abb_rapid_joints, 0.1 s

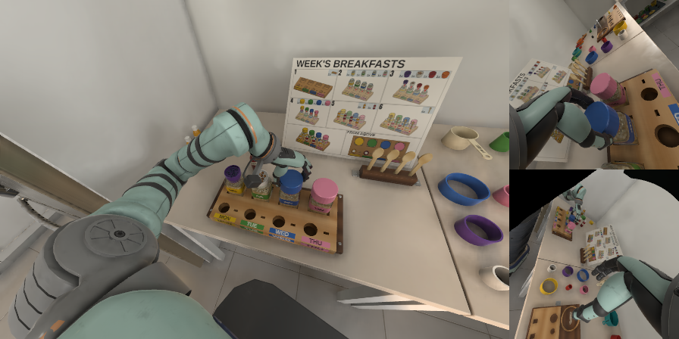R joints 123 91 -83 42 -111 150 46, 466 -514 1185, 0 0 -100, 39 92 0, 64, tips 12 1 105, 18 78 105, 4 78 105. L joints 47 51 -16 139 102 -114 63, 412 138 922, 0 0 -100, -71 70 0, 52, tips 13 -7 104, 18 -72 105, 4 -72 105. Torso joints 170. Base. Head 33 40. Camera 178 45 1279, 48 42 -77, 53 -84 -12
T_ROB_R: MoveAbsJ [123.2,90.9,-83.3,41.9,-111.3,150.4,46.2], vmax, fine, tool0;
T_ROB_R: g_MoveTo 64.0;
T_ROB_R: Set_thumb [12.3,1.2,104.8];
T_ROB_R: Set_index [18.3,77.7,105.5];
T_ROB_R: Set_middle [3.8,77.8,105.1];
T_ROB_L: MoveAbsJ [46.5,50.6,-16.3,139.2,101.8,-114.2,63.4], vmax, fine, tool0;
T_ROB_L: g_MoveTo 51.6;
T_ROB_L: Set_thumb [12.6,-7.4,104.4];
T_ROB_L: Set_index [17.6,-71.7,105.4];
T_ROB_L: Set_middle [3.8,-71.5,105.2];
Set_torso [169.7];
Set_base [0.0,0.0,0.0];
Set_head [33.1,40.2];

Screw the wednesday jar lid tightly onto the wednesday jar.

T_ROB_R: g_MoveTo 64.1;
T_ROB_R: Set_thumb [11.8,1.3,104.8];
T_ROB_R: Set_index [18.4,77.9,105.4];
T_ROB_L: MoveAbsJ [45.2,50.1,-16.5,139.4,100.4,-113.9,62.6], vmax, fine, tool0;
T_ROB_L: g_MoveTo 36.9;
T_ROB_L: Set_thumb [13.9,-24.0,102.7];
T_ROB_L: Set_index [17.1,-61.3,104.7];
T_ROB_L: Set_middle [3.6,-64.9,104.3];
Set_base [0.0,-0.1,0.0];
